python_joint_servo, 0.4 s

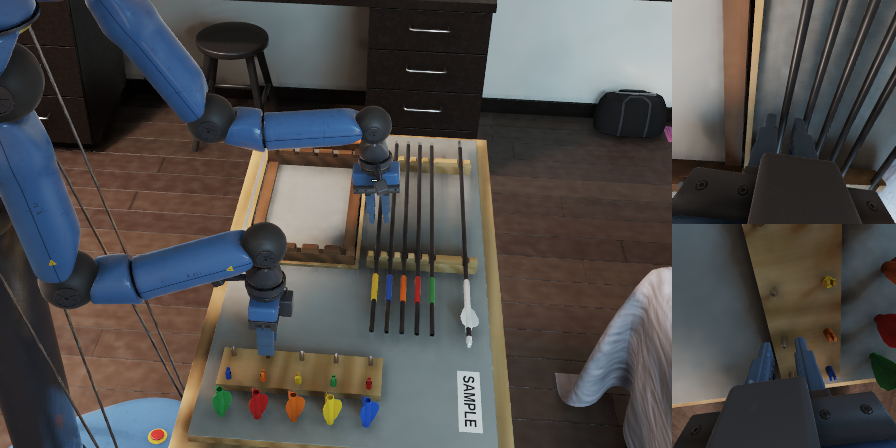R joints -13 -1 104 0 -104 13, 420 -135 71, -1 1 -100, 1 -100 -1, 26. L joints 6 24 70 1 -89 84, 600 268 66, 10 0 -100, 100 0 10, 19. Torso joints 793. Base. Camera 626 -1285 1229, -6 79 -61, 100 9 1
right.servo_j([-0.226, -0.009, 1.821, 0.009, -1.819, 0.220])
right.gripper.move(0.026)
left.servo_j([0.106, 0.420, 1.225, 0.012, -1.546, 1.465])
left.gripper.move(0.019)
torso.move(0.793)
base.move(0.000, 0.000, 0.000)

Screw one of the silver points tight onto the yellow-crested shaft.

right.servo_j([-0.227, -0.019, 1.761, 0.008, -1.747, 0.220])
left.servo_j([0.104, 0.428, 1.149, 0.011, -1.477, 1.465])
